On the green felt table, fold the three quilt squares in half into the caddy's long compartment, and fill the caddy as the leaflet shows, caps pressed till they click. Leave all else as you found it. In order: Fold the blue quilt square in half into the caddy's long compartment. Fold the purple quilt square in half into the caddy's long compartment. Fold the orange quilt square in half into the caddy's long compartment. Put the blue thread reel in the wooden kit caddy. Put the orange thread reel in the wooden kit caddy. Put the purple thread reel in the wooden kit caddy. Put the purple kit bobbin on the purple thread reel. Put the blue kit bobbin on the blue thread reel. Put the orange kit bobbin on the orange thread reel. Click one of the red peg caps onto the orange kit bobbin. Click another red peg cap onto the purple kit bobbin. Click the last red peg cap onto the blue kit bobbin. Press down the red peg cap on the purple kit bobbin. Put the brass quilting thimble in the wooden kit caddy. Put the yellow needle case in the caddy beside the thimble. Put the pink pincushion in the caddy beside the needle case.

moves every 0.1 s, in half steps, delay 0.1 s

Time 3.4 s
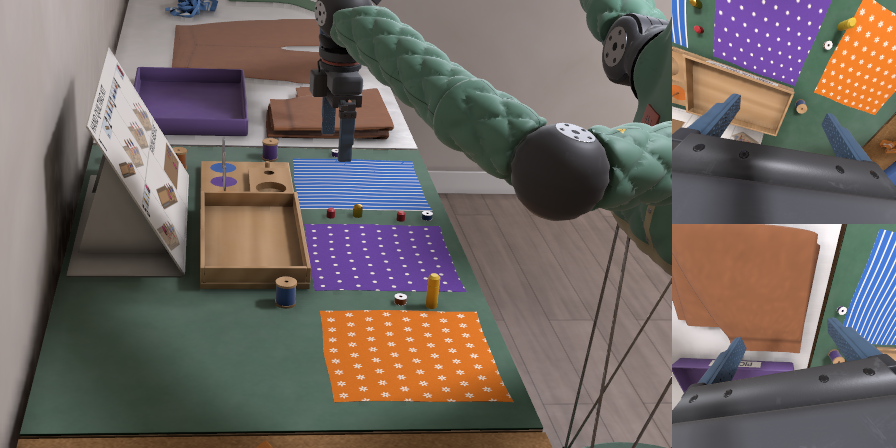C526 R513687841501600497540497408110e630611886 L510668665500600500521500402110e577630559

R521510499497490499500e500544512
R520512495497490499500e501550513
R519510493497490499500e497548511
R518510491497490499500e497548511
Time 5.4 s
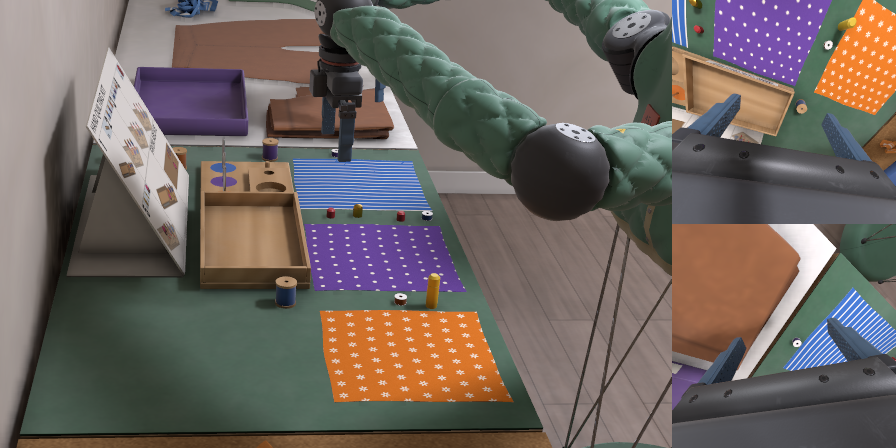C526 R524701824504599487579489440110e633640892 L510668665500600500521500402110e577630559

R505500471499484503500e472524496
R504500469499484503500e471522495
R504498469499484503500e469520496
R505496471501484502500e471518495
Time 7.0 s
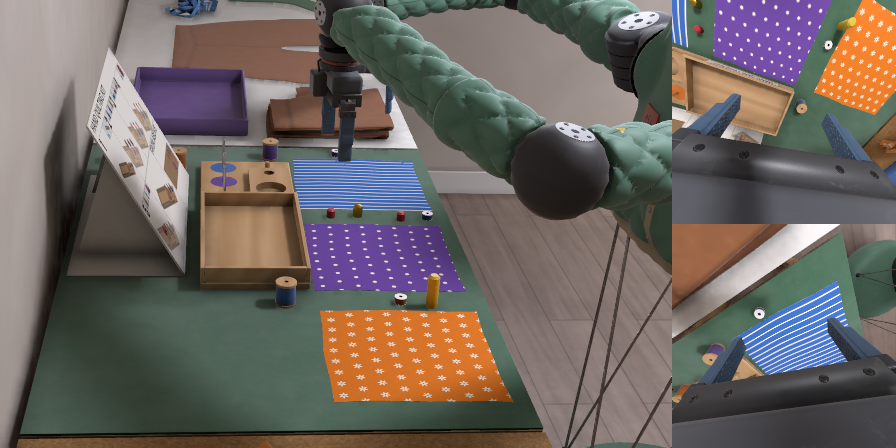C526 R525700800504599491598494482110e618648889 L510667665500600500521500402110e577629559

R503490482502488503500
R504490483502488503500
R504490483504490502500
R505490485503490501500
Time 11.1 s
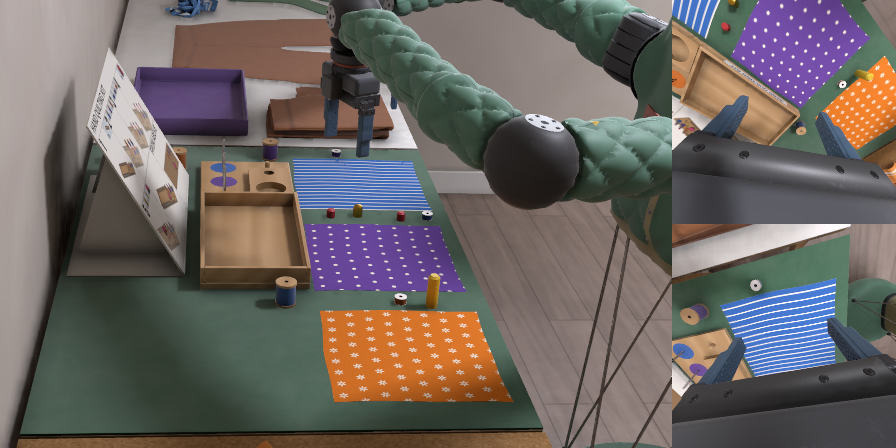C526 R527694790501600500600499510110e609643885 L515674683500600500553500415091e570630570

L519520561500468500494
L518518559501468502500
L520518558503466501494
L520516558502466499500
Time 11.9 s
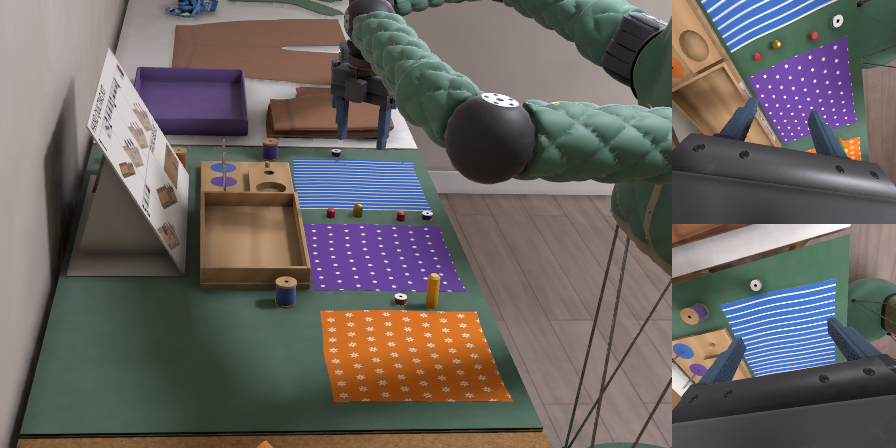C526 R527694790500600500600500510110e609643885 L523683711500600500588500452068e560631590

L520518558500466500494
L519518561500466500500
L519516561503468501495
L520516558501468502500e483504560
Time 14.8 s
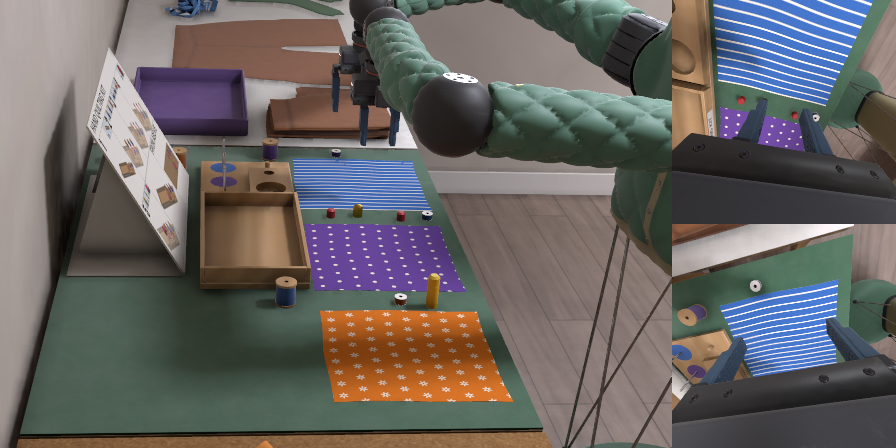C526 R527697790500600500600500510096e609644885 L532696742500600500599500510044e551634617

R496556500 L493558500
R496558500500500500481 L493560500
R494558499 L493560500
R496560500499500503500 L494560499
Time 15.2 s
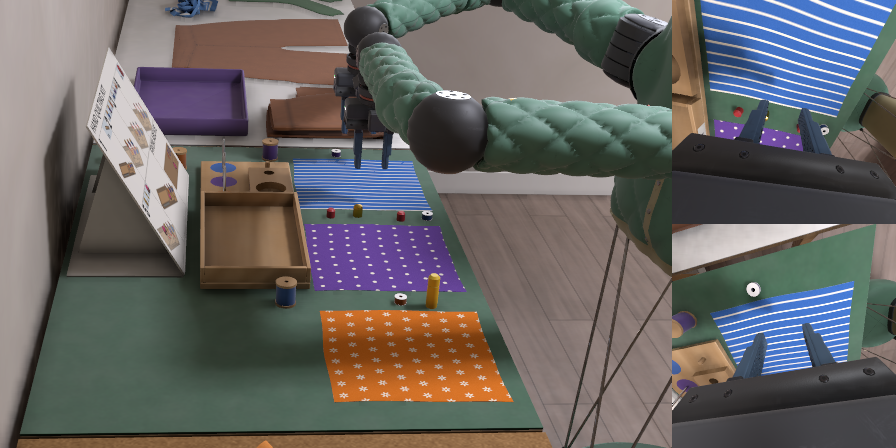C526 R525711790500600500600499510040e607646884 L529711743500600500600500509041e551644619

R499552498 L496554498
R502544499 L499546498
R502532499 L502530499
R502522499 L503522498
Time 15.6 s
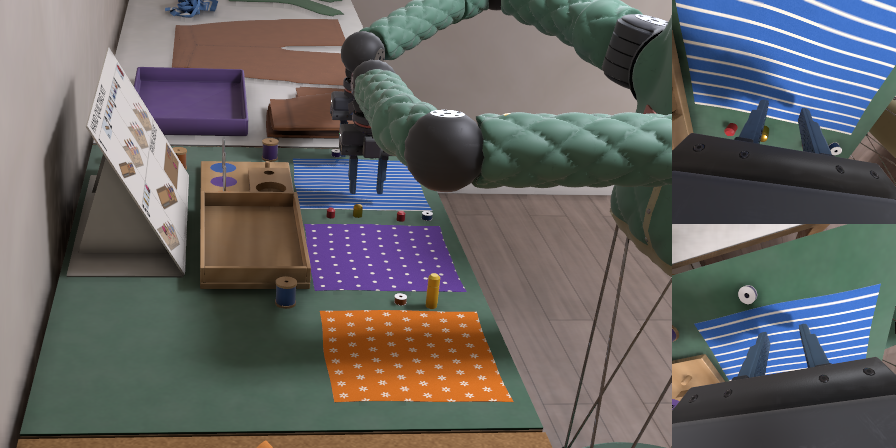C526 R524722790499600500600501510040e606647884 L528722743500600500600500509041e550648619

R502510499 L503510498
Re490494495
hold
hold
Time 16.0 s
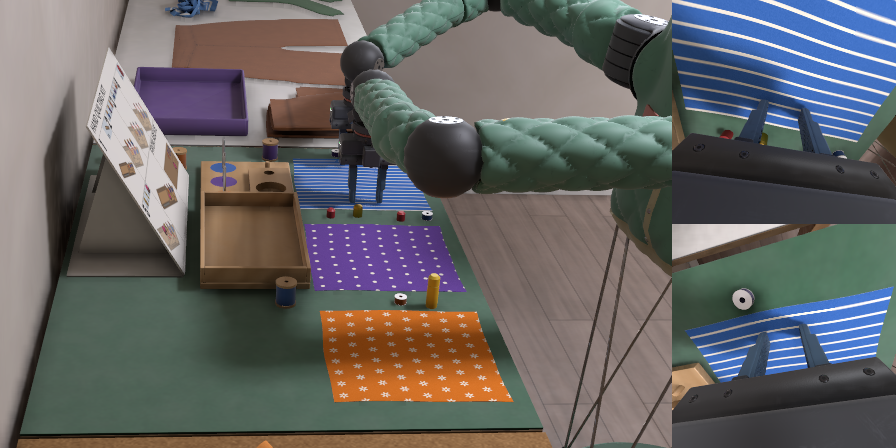C526 R524725790499600500600501510040e606647884 L528725742500600500600500509041e550650619

hold
R502498499 L502500499
R502500499 L502502499
R503500498 L502502499
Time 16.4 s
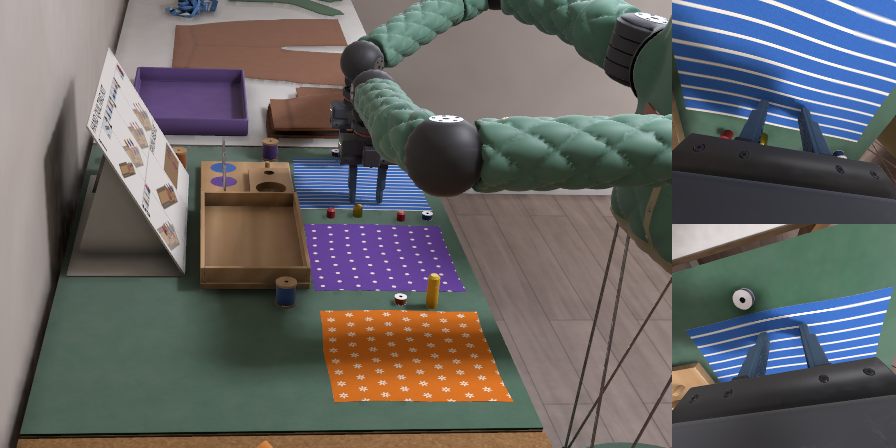C526 R524725790499600500600501510040e605647884 L528725742500600500600500509041e550650619

R503500498 L502502499
R502502499 L502502499
R502502499 L502502499500502500497
R502504499500500500497
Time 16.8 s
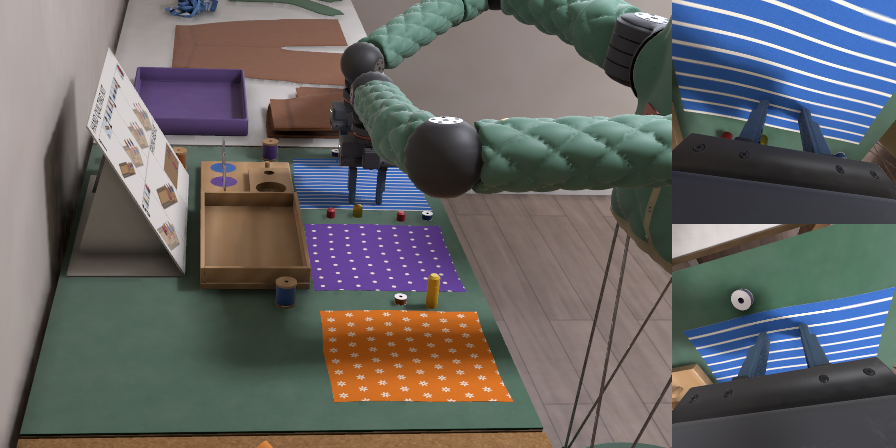C526 R524726790499600500600501510041e605647884 L528726742500600500600500509041e550651619

R502502499500500500495 L502504499500500500494
hold
hold
L503502498
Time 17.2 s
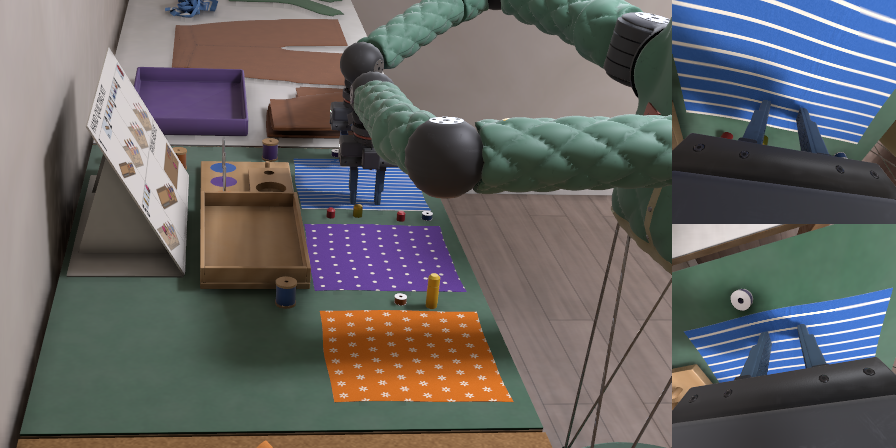C526 R524726790500600500600500510036e605647884 L528726742500600500600500509036e550651620

R502502499501500502494 L503502498500500500494
hold
R501502497500500500494 L502502499500500500494
hold
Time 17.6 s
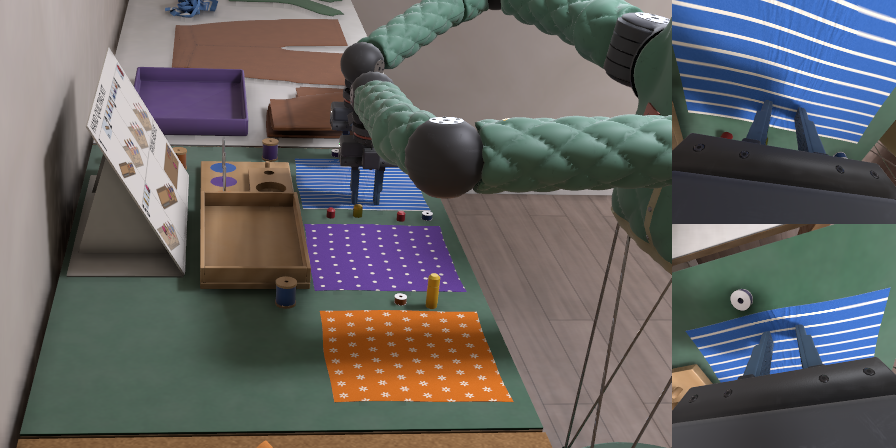C526 R524726790500600500600500510031e605647884 L528726742500600500600500508031e550651619

R502502499501500502494 L503502498500500500494
R502500499
R502500499500500500494 L502502499500500500494
R502502499
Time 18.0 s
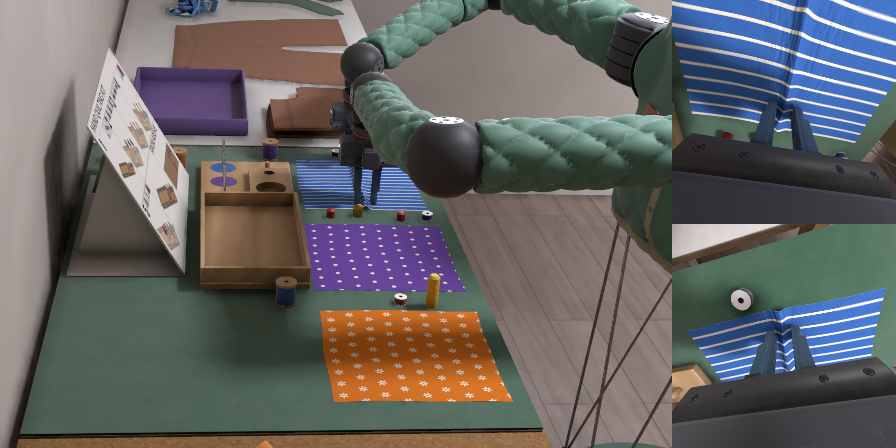C526 R524726790500600501600500510021e605647884 L528726742500600500600500508021e550651619

R502502499500500500494 L503502498500500500494
hold
R502500499501500502497 L503502498500500500497
hold
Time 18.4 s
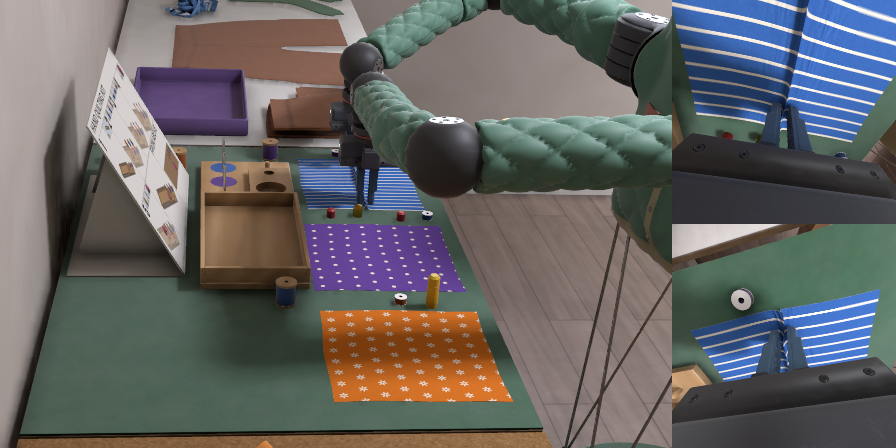C526 R524726790500600500600500510010e605647884 L528726742500600500600500508010e550651620

R502502499500500500495
hold
L503502498500500500495
hold
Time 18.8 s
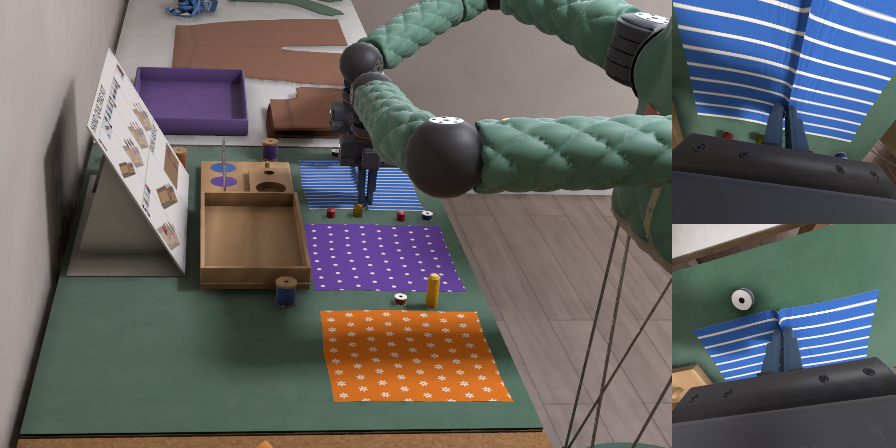C526 R524726790500600500600500510002e605647884 L528726742500600500600500508006e550651619

L504504500
hold
L503502498
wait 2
R503492498 L504494500
R503484498 L504484500
R503470498 L503470498
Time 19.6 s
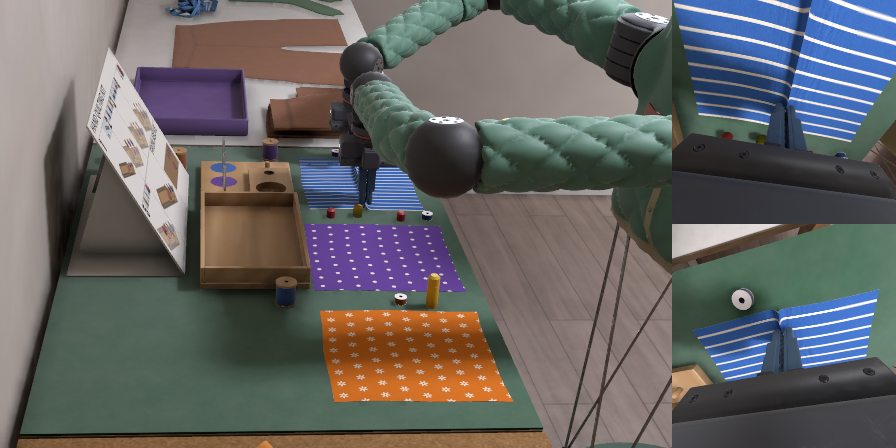C526 R524726790500600500600500510002e605647884 L528726743500600500600500508002e550651619

R504460500 L503460498
R504456500 L503458498
R502456499 L502458499
R502458499 L502456499
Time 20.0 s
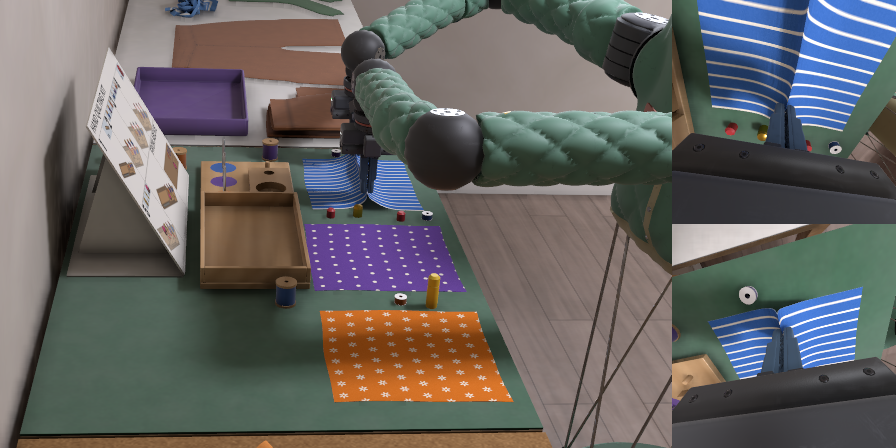C526 R524719790500600500600500510002e606646884 L529719743500600500600500508002e550647619

R502458499500502500500 L502456499
R503454498 L502454499500498500500
R503454498 L502456499
R503456498 L503456498
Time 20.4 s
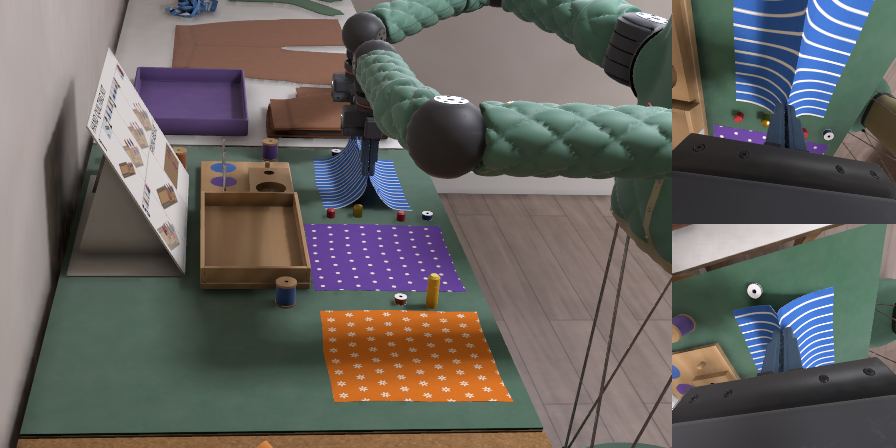C526 R524710790500600500600500509002e607645885 L528710743500600500600500509002e551642618

R502456499 L503454498
R502454499 L502456499
R503454498 L502458499
R503456498 L502454499
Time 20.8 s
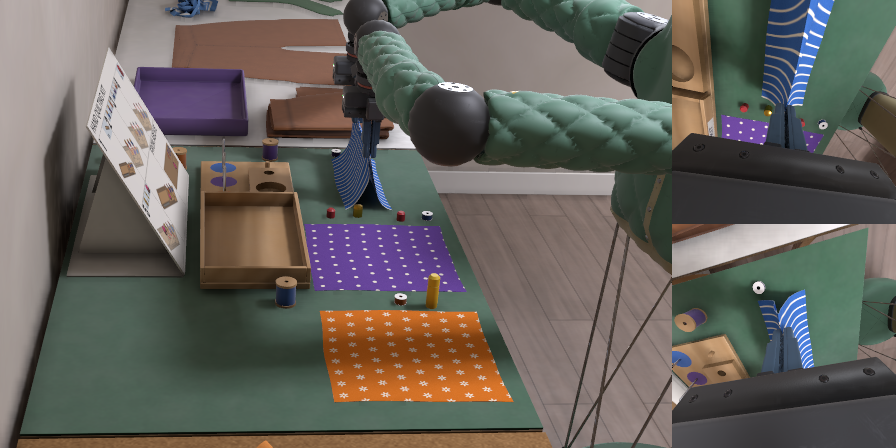C526 R524701790500600500600500509002e607644885 L528701743500600500600500509002e551637618

R503458498 L502456499
R502462499 L504462500
R502466499 L504466500
R503472498 L502474499
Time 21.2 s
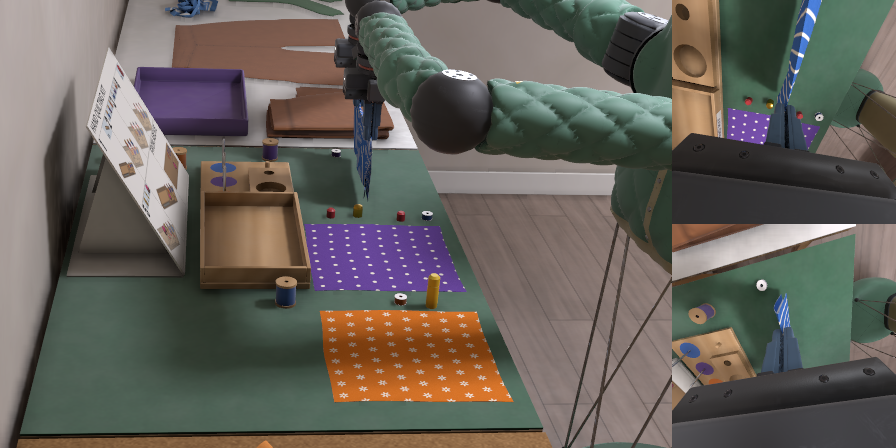C526 R524692790500600500600500509002e607643885 L528692743500600500600500509002e551632618

R503480498 L502480499
R502490499
hold
hold
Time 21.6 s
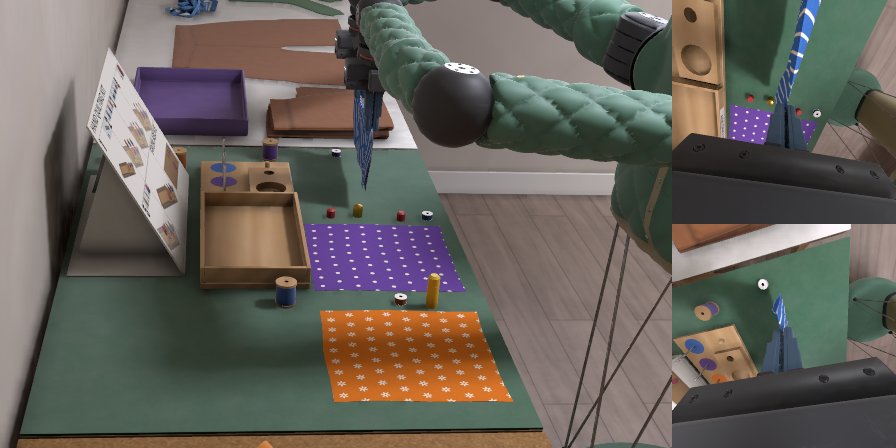C526 R524688790500600500600500509002e607643885 L529688743500600500600500509002e552630618

hold
hold
hold
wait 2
R502496492 L501496490
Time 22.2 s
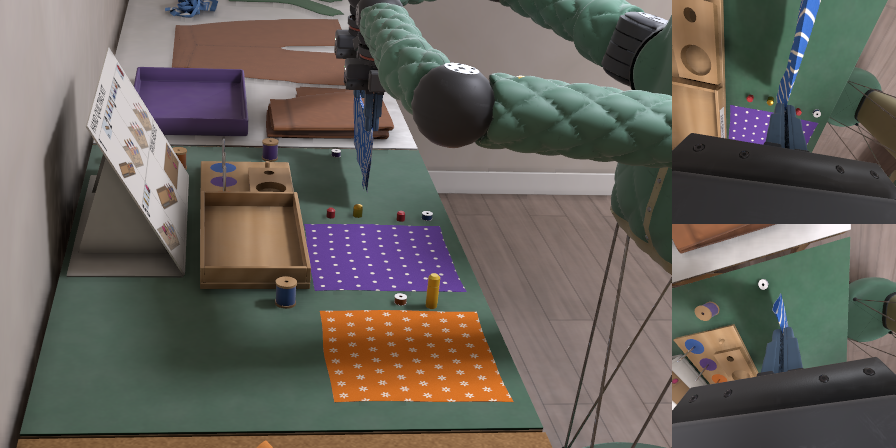C526 R524688790500600500600500509002e607643885 L529688743500600500600500509002e552631618

R503494482 L501496483
R502494473 L502494473
R499494465 L502494466
R500492458e462486481 L501494457
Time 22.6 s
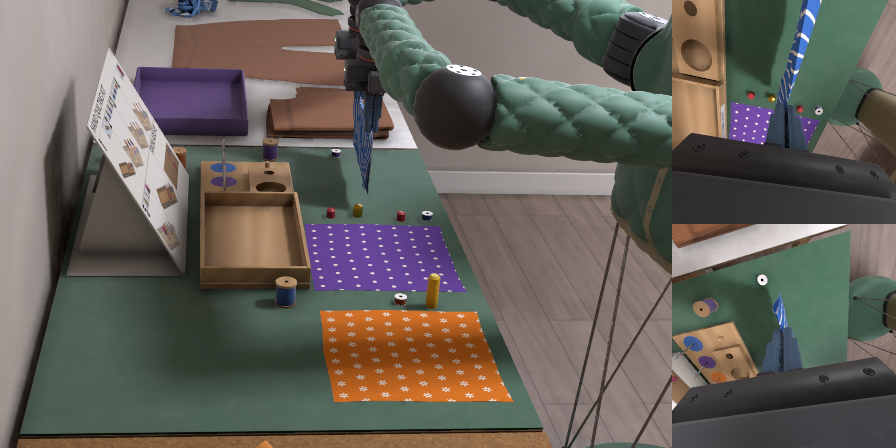C526 R524688787500600500600500509002e604642883 L528688740500600500600500509002e552630615

R501492452e459484479 L500494451
R502492450e459484479 L500492451
R500492451 L501492452
R499492453 L500494455
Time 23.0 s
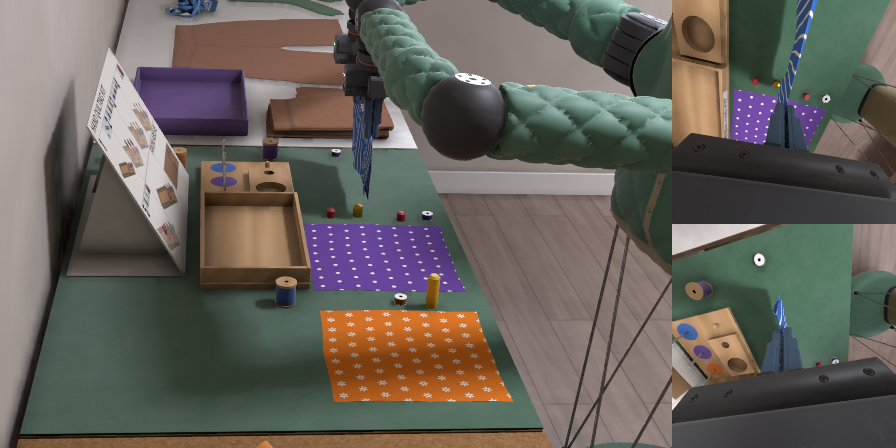C526 R524687777500600500600500509002e597639880 L528687730500600500600500509002e554630606

R500494455 L500492455
R499492453497500499500 L501492452
R500492451 L500492451
R500492451 L500494451
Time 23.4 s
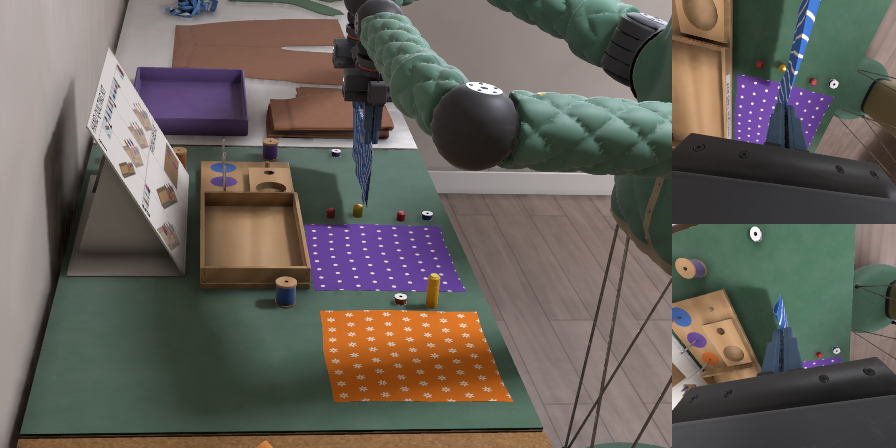C526 R523686767500600500600500509002e588636875 L527686720500600500600500509002e557630597

R500492451 L501494452
R499494453e459484469 L501494452
R499494453 L500492451e515498467
R500492451 L501492452e515498467
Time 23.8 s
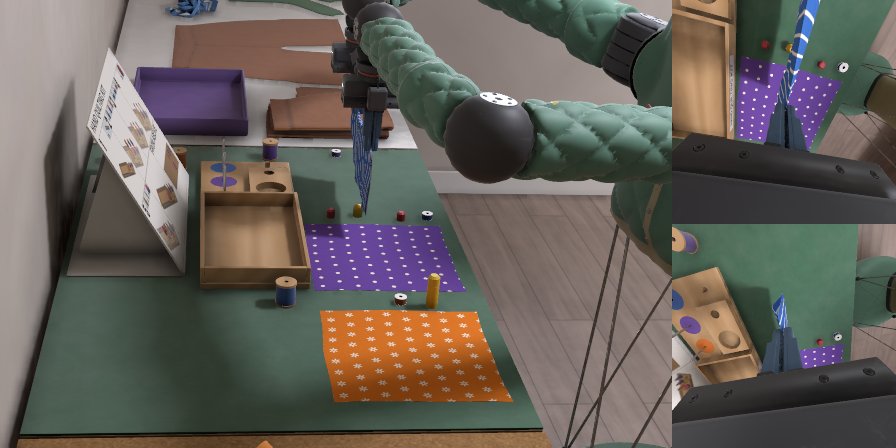C526 R522686757500600499600500509002e580633869 L527686709500600500600500509002e561631587

R500492451 L500492451498498501500
R501494452500498500500 L500494451
R501492452 L501494452
R498492452 L501492452
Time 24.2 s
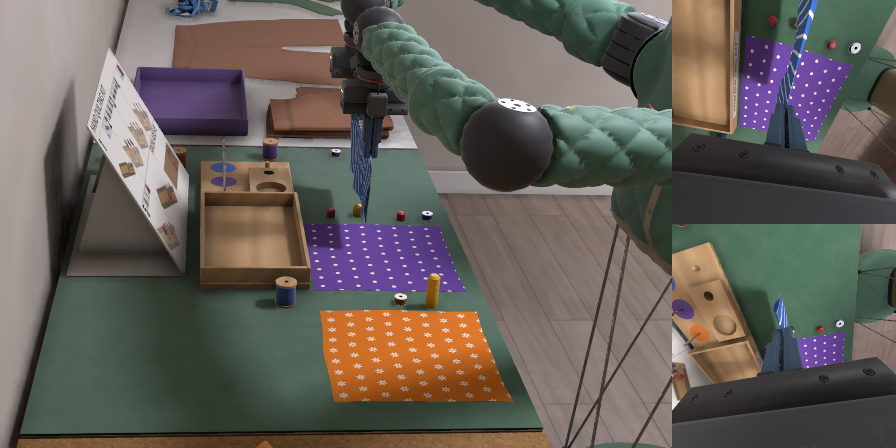C526 R522685746500600499600500509002e572630862 L526685699500600500600500510002e565629579

R500492451 L500492451
R499492453 L498492452
R498494454 L498494454
R493494455 L493494455
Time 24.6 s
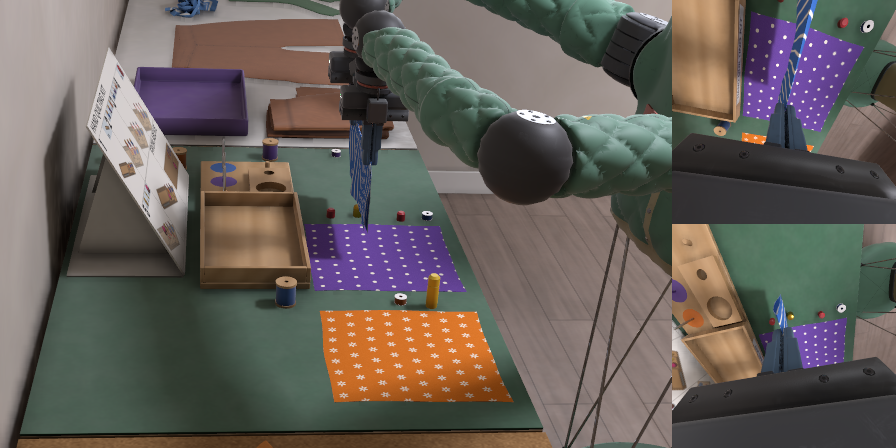C526 R521684736500600499600500510002e564628855 L525684688500600500600500510002e570630570

R486494455 L487496456
R479496459 L481496458
R476496461e466492457 L476496461
R469496465 L469496465
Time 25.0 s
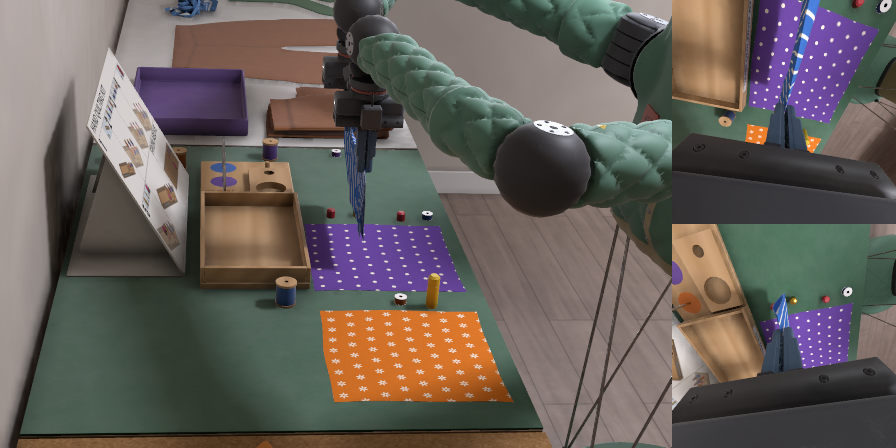C526 R518683726500600499600500510002e557627846 L522683679500600500600500510002e574631564

R467496469 L466498467
R464500473 L463500471
R463500474 L463500474
R463504474 L464504475e494510506
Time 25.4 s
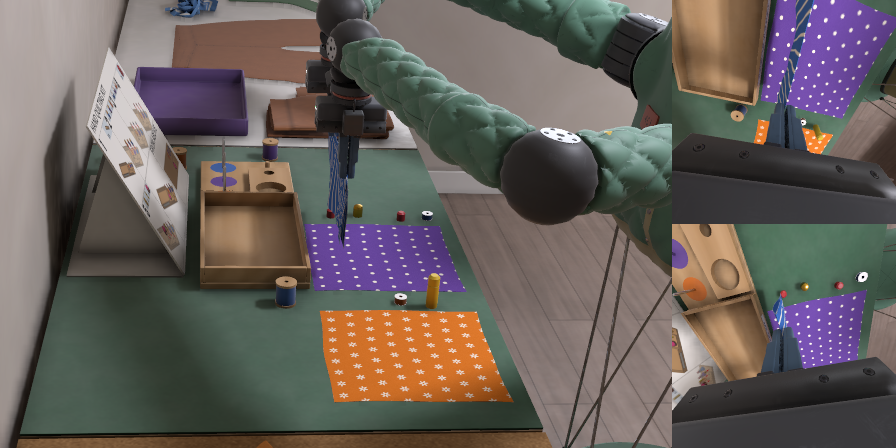C526 R510683720501600499600500510002e551625839 L514684672500600500600500510002e575632562

R463508478 L463508478e494510506
R463514483 L463514483e490514511
R465520489 L464522487
R467526492 L466526491
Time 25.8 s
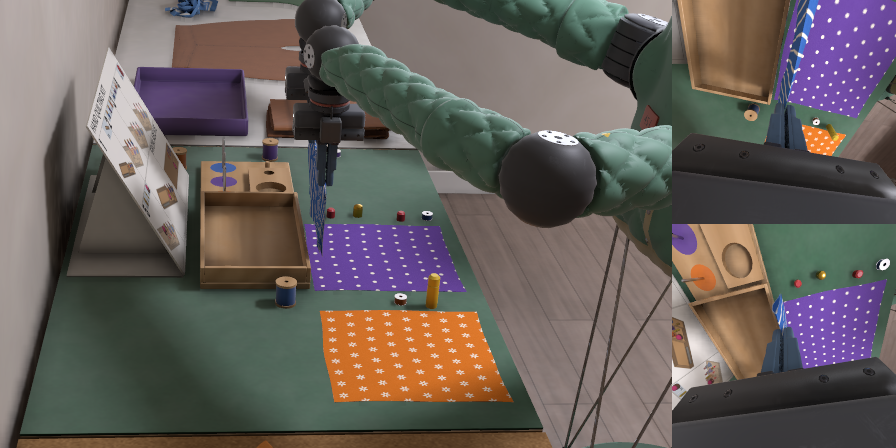C526 R501686715500600499600500510002e547626833 L506686668500600500600500510002e575633562

R468528494e482514476 L468528494
R466530495e482514476 L469528496
R466528495e481518474 L466530495
R469528496 L466528495
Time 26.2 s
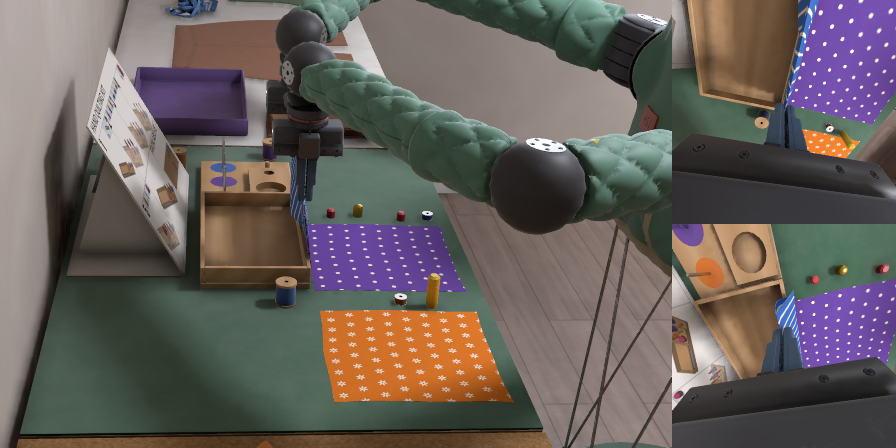C526 R493693714500600499600500510002e544629830 L498693667500600499600500510002e573636565

R468528494 L468528494
R466526495 L469526496
R469526496 L469528496
R467526497 L466528495
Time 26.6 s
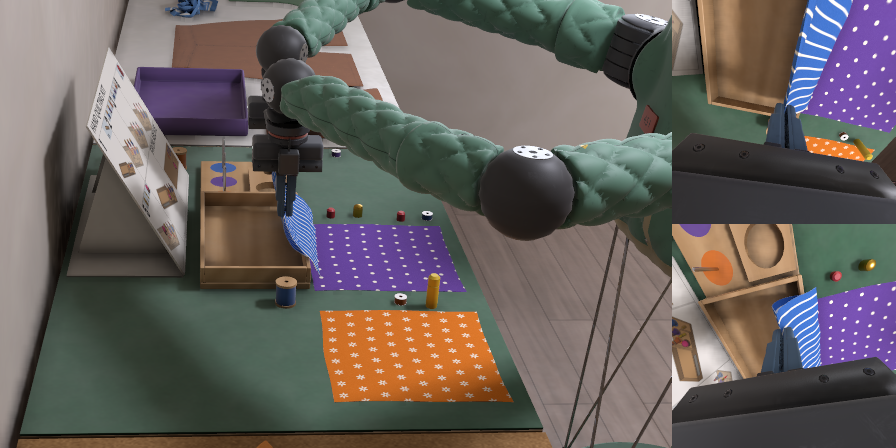C526 R485700713501600499600500510002e542632826 L490700666500600499600500510002e570640568

R466528495 L466526495
R468528494e482514467 L466526495
R466528495e481514465 L466528495
R466524495 L468528494
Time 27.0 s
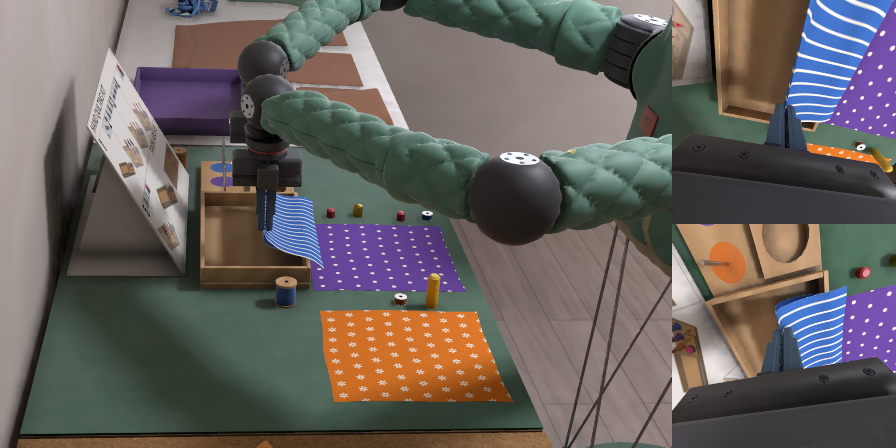C526 R477707712501600499600499510002e539635822 L482706665500600499600500510002e568644572

R469528496 L468526494
R466528495 L466530495
R466526495 L466526495
R469524496 L469526496
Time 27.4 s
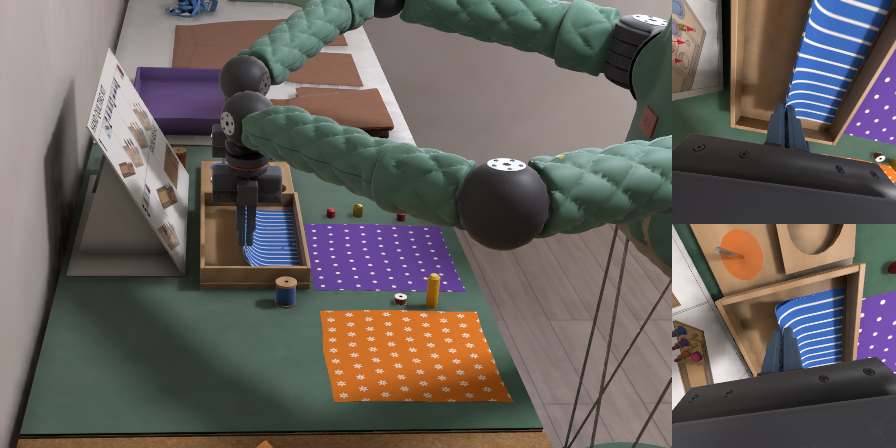C526 R470713712501600499600500510002e537638818 L474713664500600500600500510002e565648576

R474524495 L474524495
R478518495 L478518495
R482514497 L482514497
R487508498 L487508498
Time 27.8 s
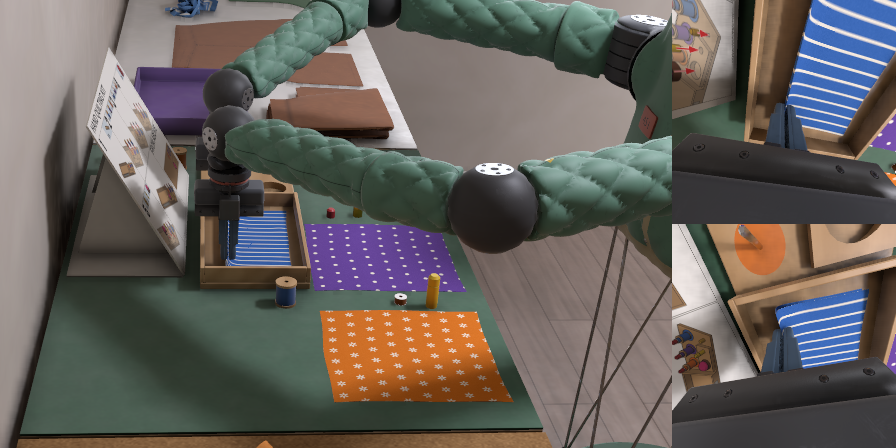C526 R463719711500600499600500510002e535642814 L467719663500600499600500510002e563651580

R492506498 L492504498
hold
hold
L503498498
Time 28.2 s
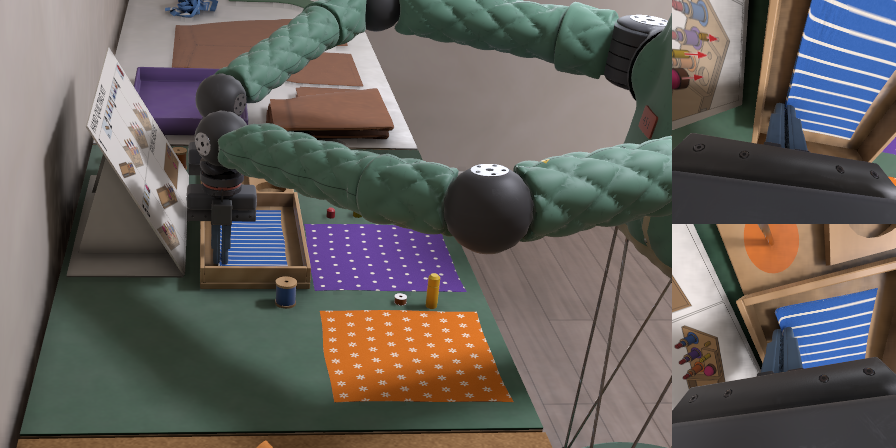C526 R460721711500600499600500510002e534643813 L465721663500600499600500510002e562652582

hold
R502496499500500500514 L502498499500500500514
hold
hold
hold
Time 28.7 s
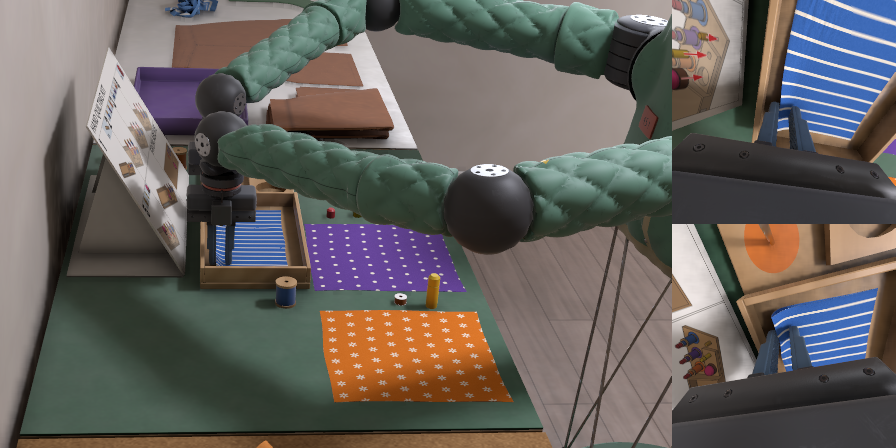C526 R460721711500600499600500510016e534643813 L465721663500600499600500510016e562652582

R503496498
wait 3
R502486499e492498484 L503486498
R502474499501500502500 L503472498
R503458498 L503458498501500502500
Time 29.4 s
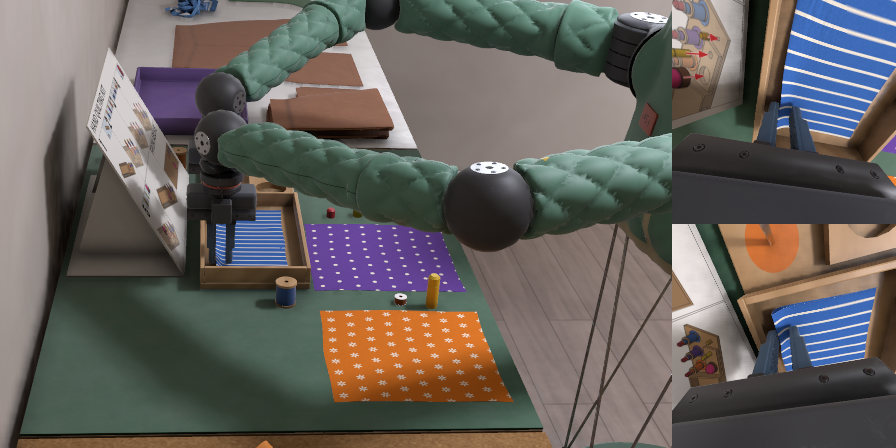C526 R460719711500600499600500510016e534642813 L465719663500600499600500510016e562651582

R504454500 L504454500
R502450499502500499500 L502450499
R502458499 L503458501
R502466499 L503468501502500499500
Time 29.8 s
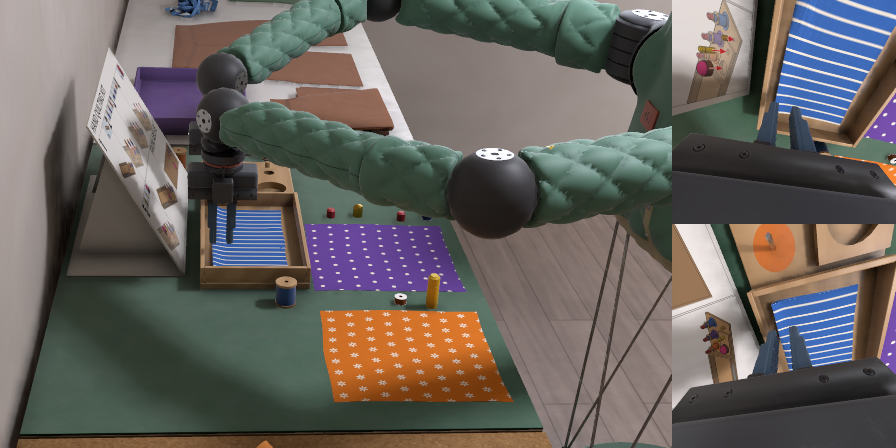C526 R460710711500600500600500510016e534638813 L465710663499600500600501510016e563646581

R502476499501500502500 L503476501
R503486498 L502484499
hold
hold
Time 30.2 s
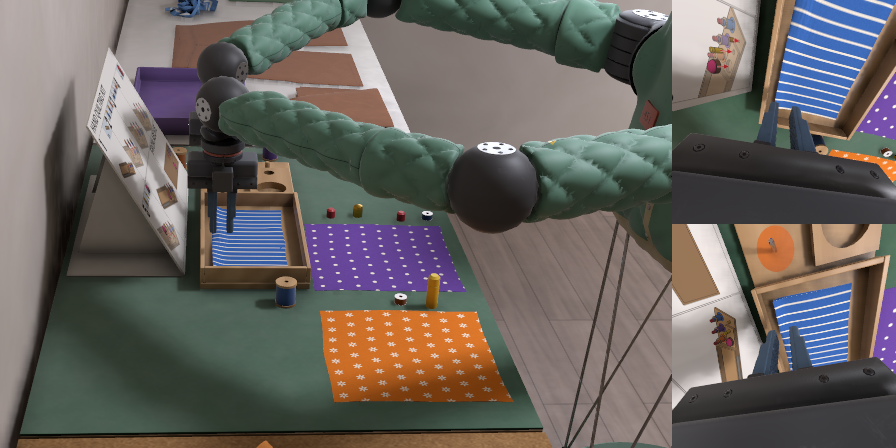C526 R461707711499600500600500510016e534636813 L465706663500600500600500510016e563644581

hold
R516496499 L516498499
R531496500500500500503 L531498500500500500503
R544496499 L544496499
R556496499500500500505 L554496497500500500506
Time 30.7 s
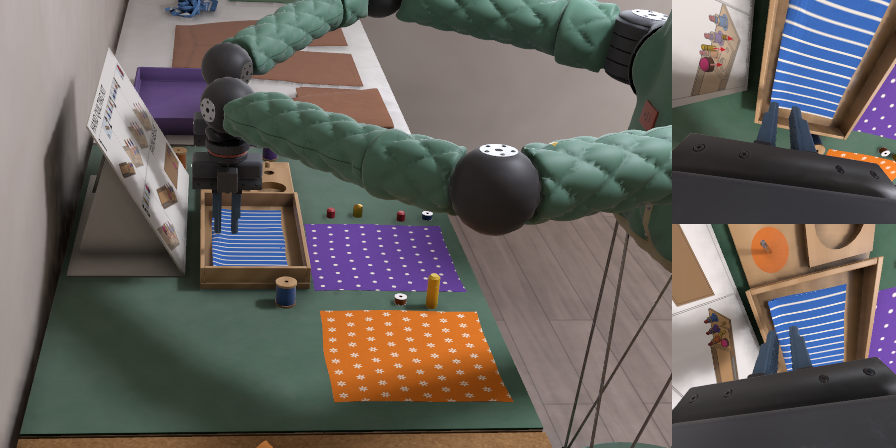C526 R463707711500600500600500510017e535636815 L468707663500600500600500510016e564644579

R567498498e506504513 L566498497
R574498499500500500503e507502515 L574498499500500500503
R577496499e508504516 L577498499
R579498498499502498504e508508516 L577500499500500500503
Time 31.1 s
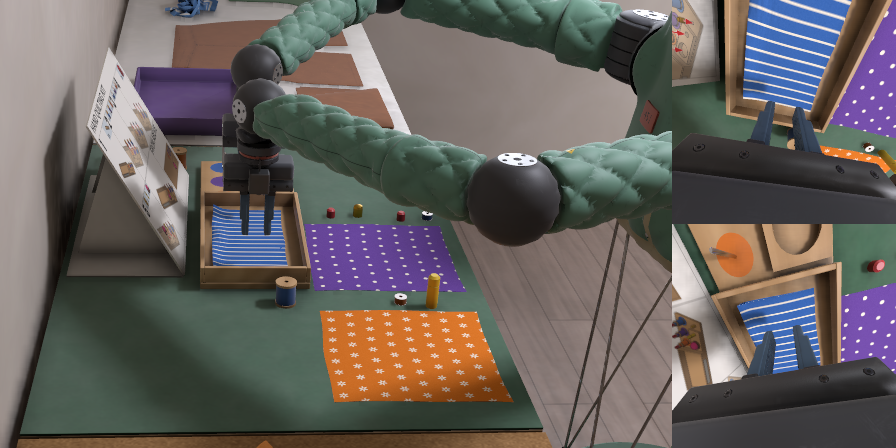C526 R477707711499600500600501510025e538635821 L481707663499600500600501510025e568644570

R579498498e508510516 L580500500
R580498500e506506510 L582500499501502497503
R579498498e505502508 L579500498
R579498498502500499505 L579500498500500500503
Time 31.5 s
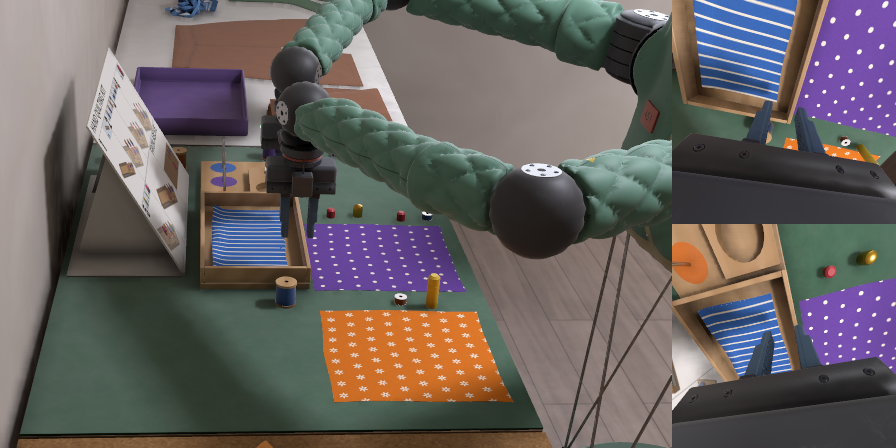C526 R496707710499600500600501509029e542635828 L501707663500600500600500509031e576644560

R580498500 L579498498
R579500498499500498504 L577500499500500500503
R577500499 L574498499
R577502499e503504505 L577502499501500497503
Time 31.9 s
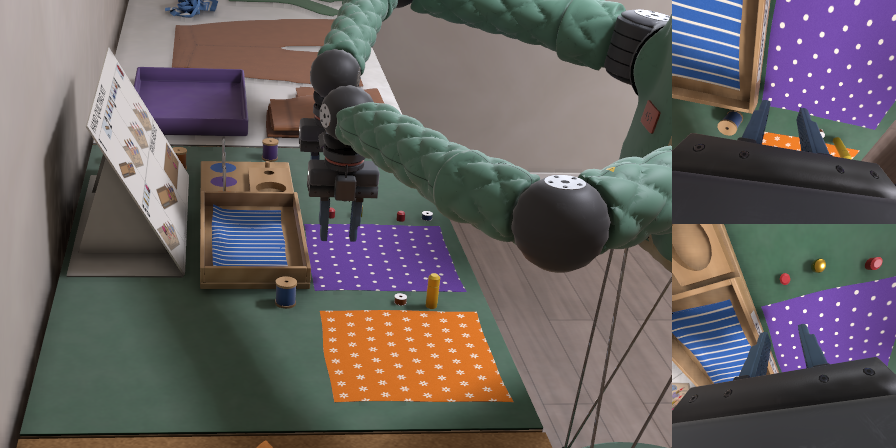C526 R511707710500600500600500509038e544635831 L515707663499600500600501509037e580644554

R572512498e500506500 L573516500
R564526498e497516495 L566530499e509516485
R549546500e496526498 L548546498
R529552501500500500503 L526552500
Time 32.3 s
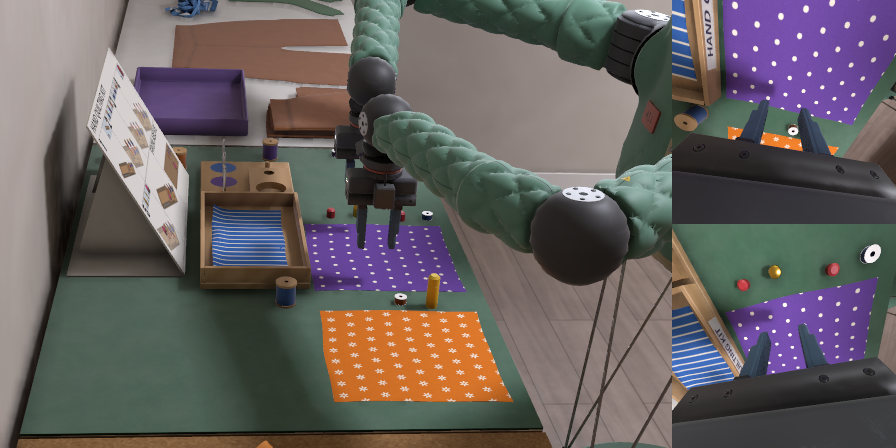C526 R527711710500600500600500509038e545637833 L531711663500600500600500509040e584646549

R517552501 L517552501
R512542500 L512542500
R509528499 L510530501
R509518499 L507518500
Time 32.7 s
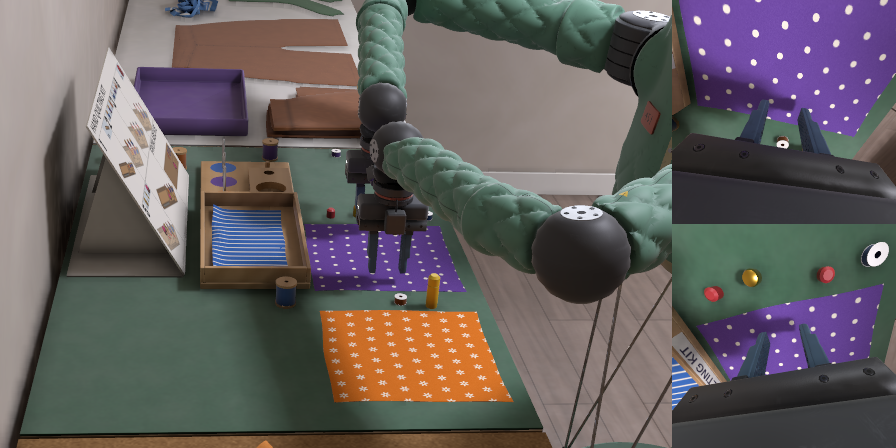C526 R531723710500600500600500509041e545643833 L535723663500600500600500509040e585652548

R506508499 L504508500
R502500499
hold
hold
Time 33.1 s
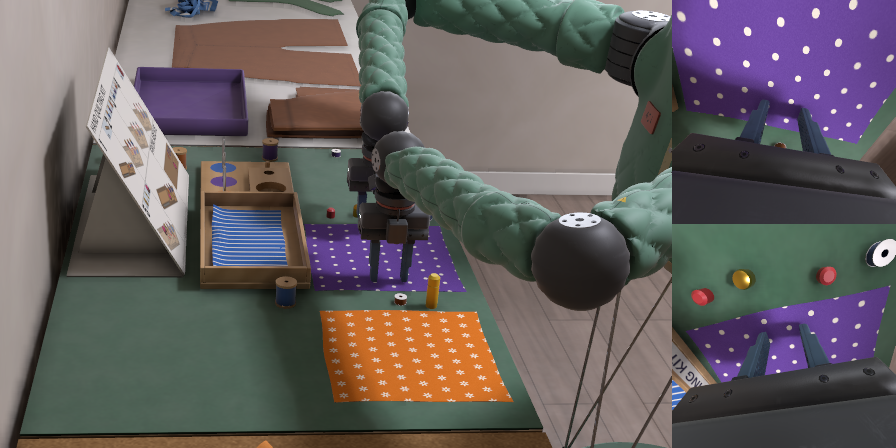C526 R532725710500600500600500509041e545644833 L536725663500600500600500509040e585653548

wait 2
R502498499 L503498498
R502500499 L502500499
R503502498 L502502499
R503504498 L502504499
R502504499 L503504498
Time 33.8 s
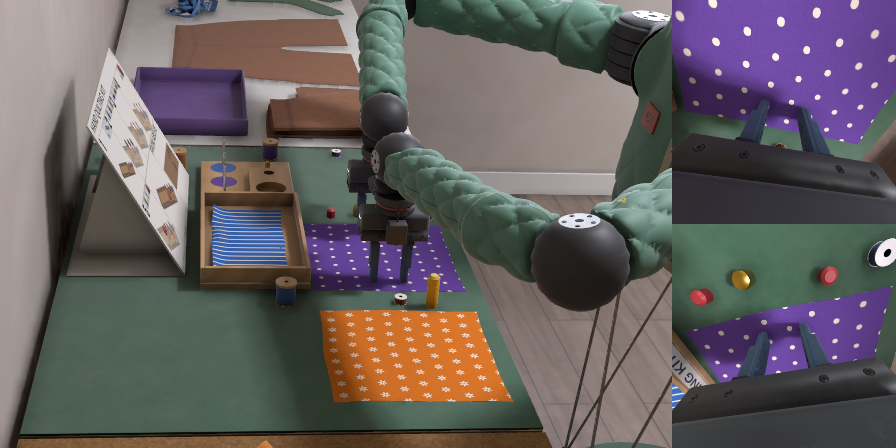C526 R532726710500600500600500509041e545644833 L536726663500600500600500509040e585654549

R502502499 L503504498
R502502499500500500497
R502504499500500500496
R502502499502500499504 L502504499500500500495
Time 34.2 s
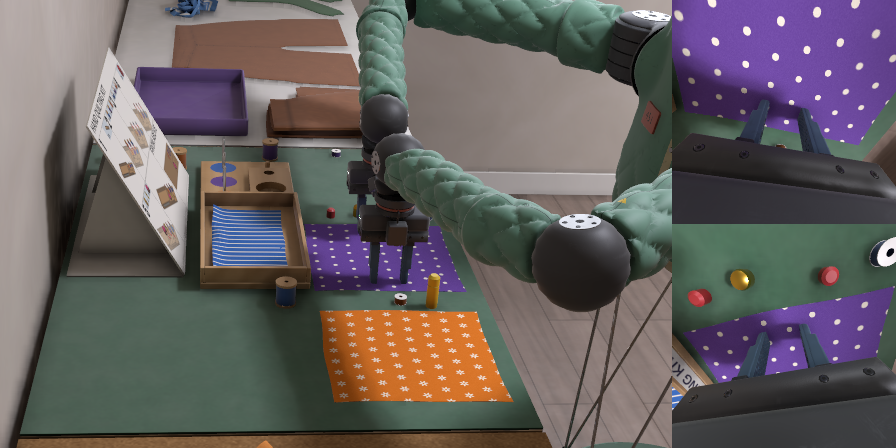C526 R532726710500600500600500509041e545645833 L536726663500600500600500509040e585654548

hold
R502502499500500500500
R502504499500500500490 L503502498
R502502499500500500495 L503502498500500500494
